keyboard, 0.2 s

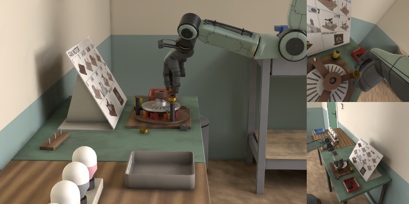R 70 403 1820, 0 100 0, -25 0 97, 38, tips 19 28 149, 31 84 150, 8 84 150, -14 49 78. Base. Camera 511, 0 25 97, 100 1 0

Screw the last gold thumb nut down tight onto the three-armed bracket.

> x1 ring 0 -1 1
